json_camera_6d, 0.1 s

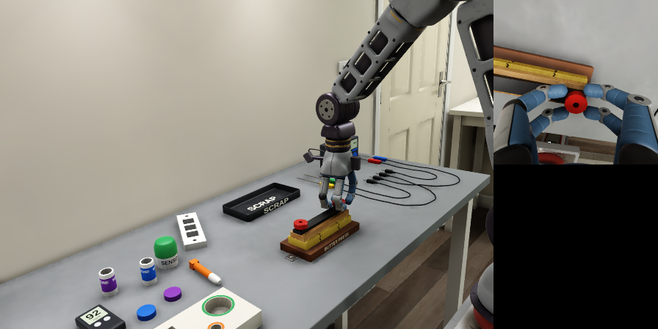R 230 105 1004, 8 95 30, 54 -29 79, 21, tips 19 -18 131, 18 19 130, -18 19 130, -18 -18 130. Base. Camera 483, -7 -95 -30
{"arm": {"position": [0.230, 0.105, 1.004], "rotation": [-0.837, -0.101, 0.538, 0.542, -0.293, 0.788], "gripper": 0.021, "thumb": [0.019, -0.018, 0.131], "index": [0.018, 0.019, 0.130], "middle": [-0.018, 0.019, 0.130], "ring": [-0.018, -0.018, 0.130]}, "base": [0.000, 0.000, 0.000]}

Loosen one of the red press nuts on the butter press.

{"arm": {"position": [0.230, 0.106, 1.004], "rotation": [-0.477, -0.231, 0.848, 0.876, -0.206, 0.437], "gripper": 0.021, "thumb": [0.019, -0.019, 0.130], "index": [0.018, 0.019, 0.130], "middle": [-0.018, 0.018, 0.130], "ring": [-0.018, -0.019, 0.130]}, "base": [0.000, 0.000, 0.000]}
